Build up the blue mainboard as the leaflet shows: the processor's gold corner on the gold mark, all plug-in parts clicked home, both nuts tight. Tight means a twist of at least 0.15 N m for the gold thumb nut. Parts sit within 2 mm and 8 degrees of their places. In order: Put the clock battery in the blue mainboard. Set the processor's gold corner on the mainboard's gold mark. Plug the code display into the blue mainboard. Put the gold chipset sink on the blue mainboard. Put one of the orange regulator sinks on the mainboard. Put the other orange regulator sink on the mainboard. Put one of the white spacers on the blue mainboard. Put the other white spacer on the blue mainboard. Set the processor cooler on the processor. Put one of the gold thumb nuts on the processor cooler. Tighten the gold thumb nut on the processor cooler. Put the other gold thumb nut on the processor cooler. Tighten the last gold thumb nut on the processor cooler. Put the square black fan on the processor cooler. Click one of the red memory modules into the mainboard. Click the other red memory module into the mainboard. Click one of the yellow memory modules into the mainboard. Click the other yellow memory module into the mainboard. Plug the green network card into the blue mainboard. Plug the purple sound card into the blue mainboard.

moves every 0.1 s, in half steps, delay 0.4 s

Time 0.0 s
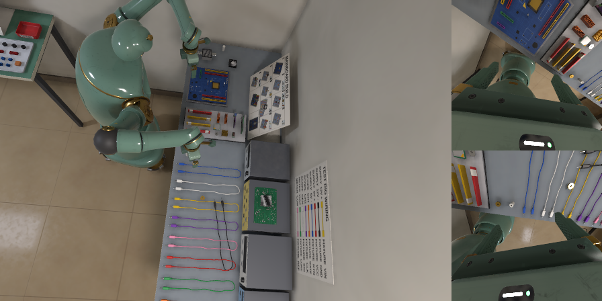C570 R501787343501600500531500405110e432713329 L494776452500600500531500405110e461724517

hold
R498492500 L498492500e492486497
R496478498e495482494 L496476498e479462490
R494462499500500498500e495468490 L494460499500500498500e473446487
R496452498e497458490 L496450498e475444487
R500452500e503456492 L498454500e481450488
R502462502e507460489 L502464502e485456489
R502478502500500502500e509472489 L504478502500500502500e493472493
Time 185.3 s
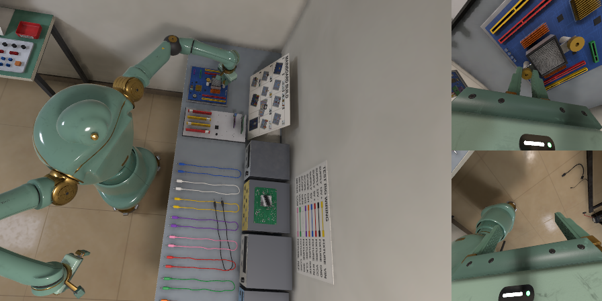C570 R404774224500600500459500409110e342701258 L543824466500600500437500577020e471763471

L500500502500520500500
L500500500500524500500
L500500500500522500500
L500500500500518500500
L498500500500514500500
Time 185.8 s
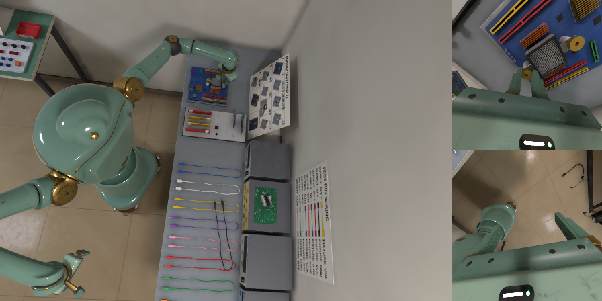C570 R404774224501600500459500409110e342701258 L543824466500600500440500580020e471763471

hold
hold
hold
L500500500500502500515
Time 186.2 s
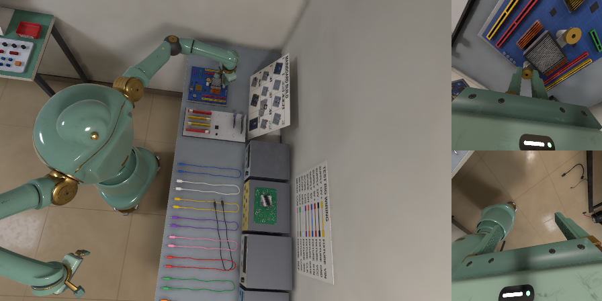C570 R404774224500600500459500409110e342701258 L543824466500600500451500587020e471764471

L500500500500502500510
hold
hold
L498494500
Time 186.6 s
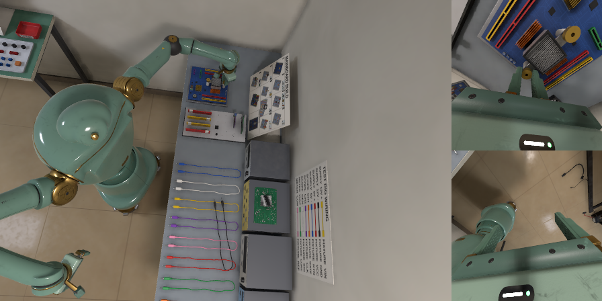C570 R404774224500600500459500409110e342701258 L543824466500600500453500588024e471763471

L498486500
L500476500
L500466500
L500466500
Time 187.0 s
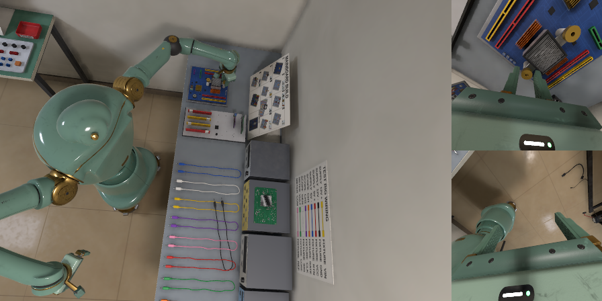C570 R404774224500600500459500409110e342701258 L543824466500600500453500588030e471763471

L500478500
hold
L500498500
L498498500
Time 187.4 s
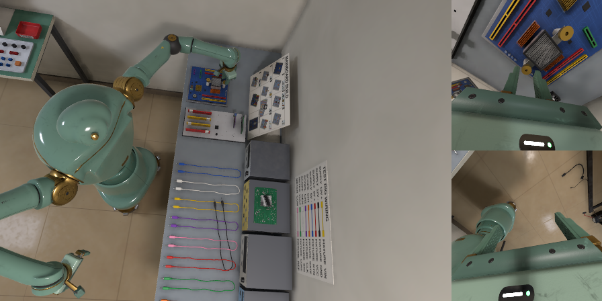C570 R404774224500600500459500409110e342701258 L543818466500600500453500588030e471762471

hold
hold
hold
L500500500
B499505500
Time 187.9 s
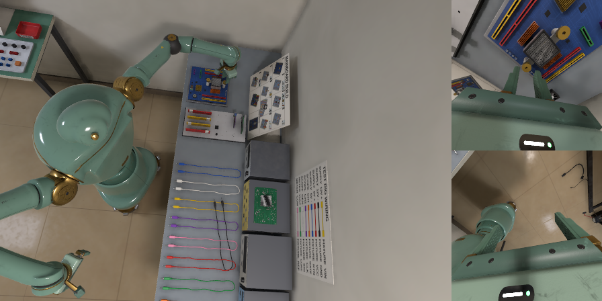C570 R404774224500600500459500409110e342701258 L543817466500600500453500588030e471762471

B497515500
B495525500
B494533500
B493539501
B492543501
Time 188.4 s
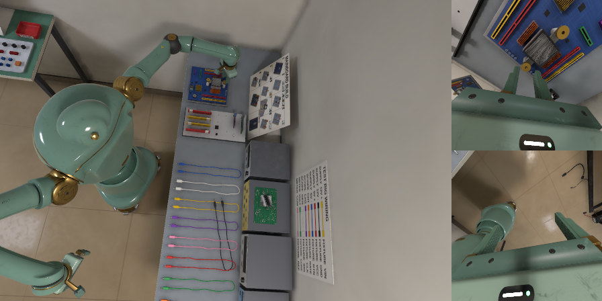C570 R404774225501600500459500409110e342701258 L543816467500600500453499588030e471762472

B492544500
B492543500
B493538500
B494531500
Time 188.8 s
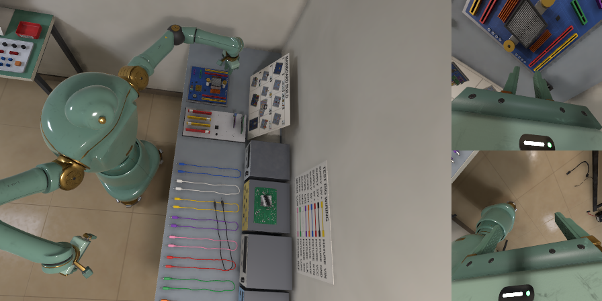C570 R408774240500600500459500409110e345701272 L547817483500600500453500588030e474762486

B496522500
B498512501
hold
hold
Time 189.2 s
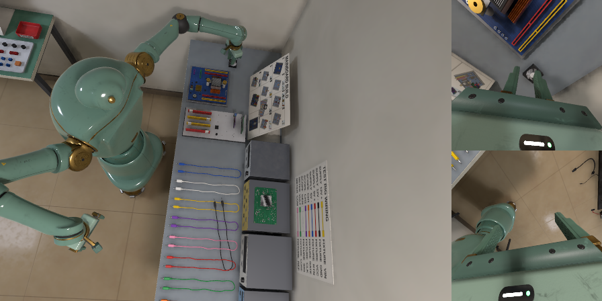C570 R412774258500600499459500409110e350701289 L551817500500600500453500588030e478762503

hold
hold
hold
hold
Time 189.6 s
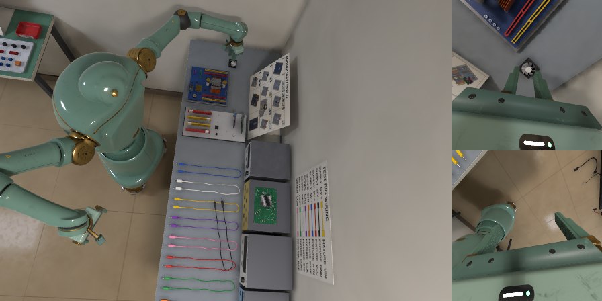C570 R413774262500600499459500409110e351701295 L552817504500600500453500588030e480762510

L500500500500502500509
L505506506500510500500
L511516513500520500536
L518526522500540500500
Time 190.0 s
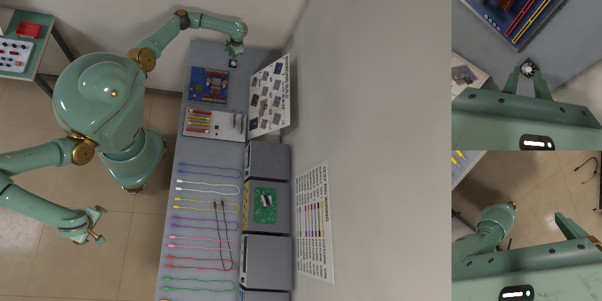C570 R413774262500600500459500409110e351701295 L552817504500600500453500588030e480762510

L523534528500556500500
L521540524500560498500
L514542517502552498500
L507534511502534498500
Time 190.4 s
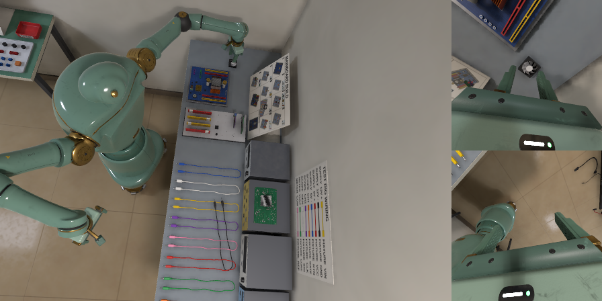C570 R413774262501600500459500409110e351701295 L553819506499600500463500593059e481764509

L503526506502516500500
L500518502
L500512500
L500506500
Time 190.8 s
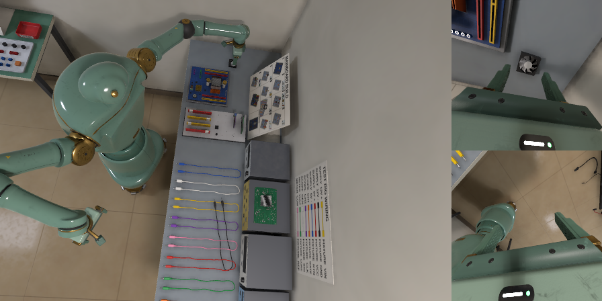C570 R413774262501600500459500409110e351701295 L557828511499600500503500600066e485771505

hold
hold
hold
hold
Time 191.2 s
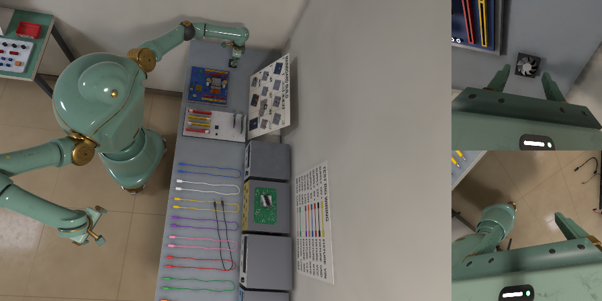C570 R413774262501600500459500409110e351701295 L557832511499600501507499600066e486773504

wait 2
L498506500
L496514498498502500500
L496526498
L498532500500500498500
L498528500
L498516500
L500506500
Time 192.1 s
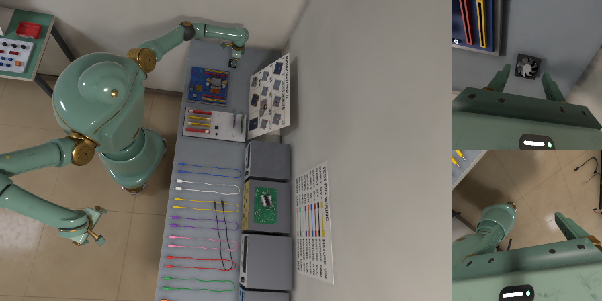C570 R413774262500600500459500409110e351701295 L557833511499600500507500600066e486774504

L500502500
hold
hold
L498498500500500500479
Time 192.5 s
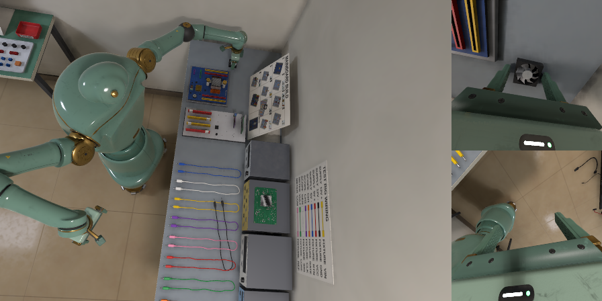C570 R413774262500600500459500409110e351701295 L557839511500600500507500600066e485775504

hold
hold
hold
L500498500500500500494
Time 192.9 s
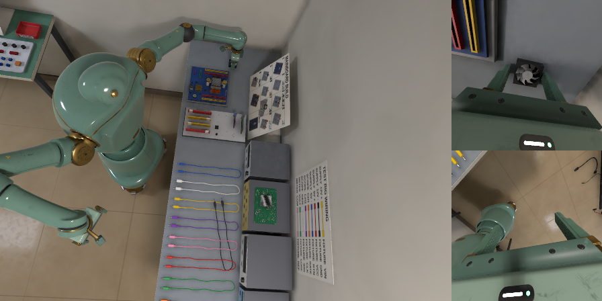C570 R413774262500600500459500409110e351701295 L557839511500600500507500600066e485776503

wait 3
L500488500
L498474498
L491450487
L481432472
L466436447
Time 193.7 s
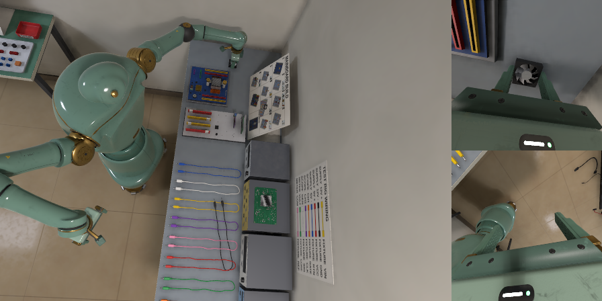C570 R413774262500600500459500409110e351701295 L557839511500600500507500600049e485776503

L454454422
L444466407498498502500
L442472405
L442474403
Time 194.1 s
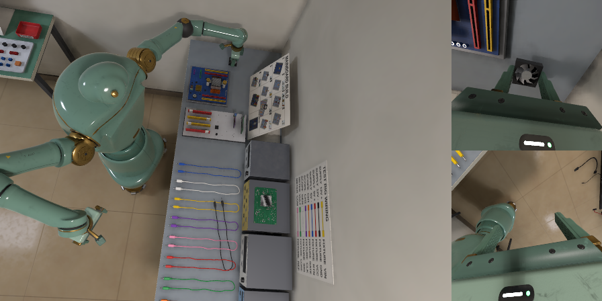C570 R413774262500600500459500409110e351701295 L555830508501600501507499600049e482769507

L442476405
L445478409
L451482418
L466500443
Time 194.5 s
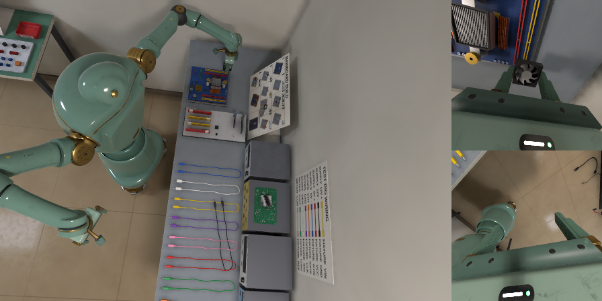C570 R413774262500600500459500409110e351701295 L545821490501600501506499600049e476755512

L480518466
L493522487
L498516496
L500508500
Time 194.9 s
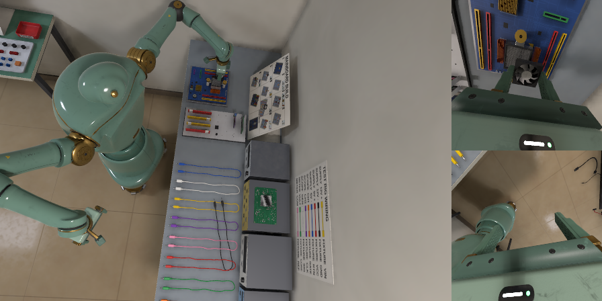C570 R413774262500600500459500409110e351701295 L534817471501600501506499600049e475751512

L500502500
hold
hold
hold
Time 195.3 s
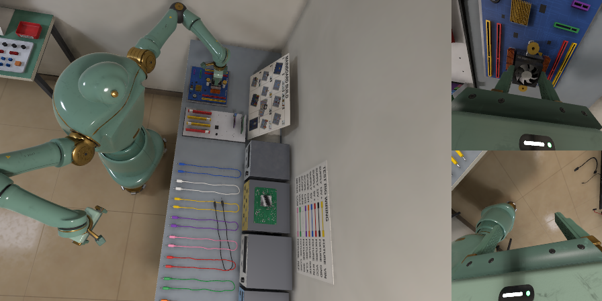C570 R413774262500600500459500409110e351701295 L531820466500600500506500600049e476754512

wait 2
L500502502
L500504502
L500506502
L500506502
L500508502
L500508500
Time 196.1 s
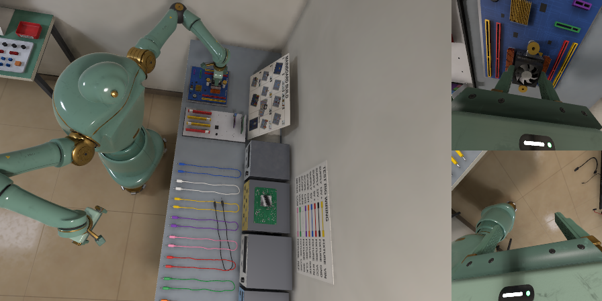C570 R413774262500600500459500409110e351701295 L531821466500600500506500600049e476754512

L500506500
L500506500
L498504500
L498504500
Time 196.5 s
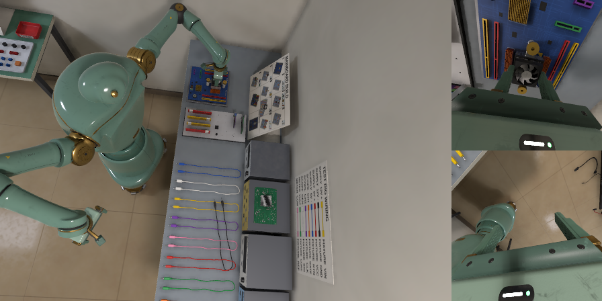C570 R413774262500600500459500409110e351701295 L531823467500600500506500600049e476755512

hold
hold
L500500500
hold
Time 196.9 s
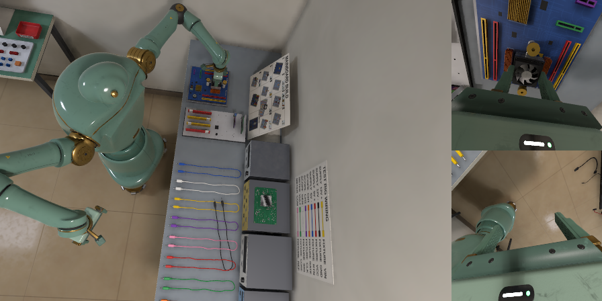C570 R413774262500600500459500409110e351701295 L531824467500600500506500600049e476755512

hold
L500500500500500500514
L500500500500500500509
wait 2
L498490500
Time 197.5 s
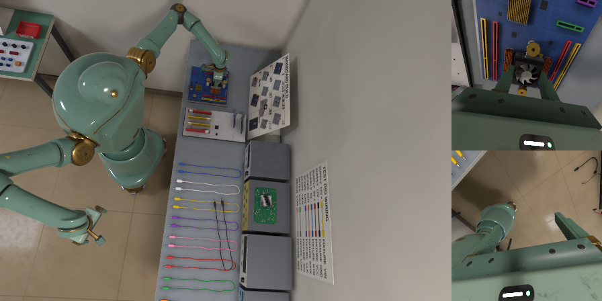C570 R413774262500600500459500409110e351701295 L531824467500600500506500600050e476755512

L498476500
L492466485
L480462458500498500500
L467470431
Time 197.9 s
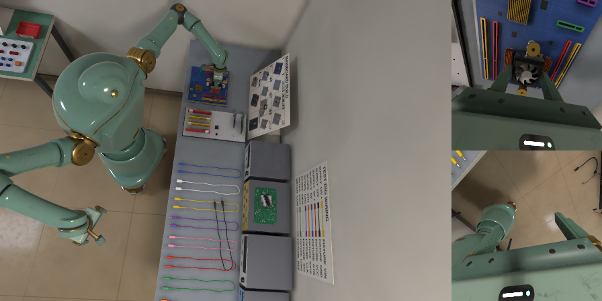C570 R413774262500600500459500409110e351701295 L531824467500600500506500600058e476755512

L459486412e530576481
L456498402500498500492e545592463
L451500396e553586450
L451502396500498500477
